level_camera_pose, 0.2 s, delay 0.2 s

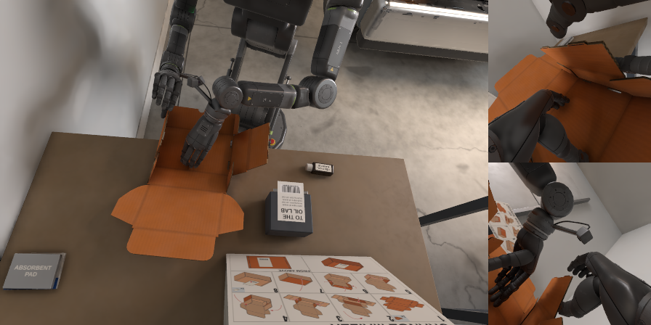R -158 635 446, -18 22 -96, 34 -90 -27, 63, tips 14 9 125, 21 86 125, 4 87 125, -13 87 122, -27 88 110. L -79 754 392, -12 99 3, 53 4 85, 96, tips 16 12 122, 21 -105 125, 4 -106 125, -13 -105 122, -28 -103 103. Base. Camera 1570, 9 90 42, 99 -10 0
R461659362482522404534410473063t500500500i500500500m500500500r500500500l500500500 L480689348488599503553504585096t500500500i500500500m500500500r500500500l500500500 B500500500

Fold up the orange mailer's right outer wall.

R451659363483522404532409473061t502501500l500501500 L481692348489599504553503585087t503494501m500499501
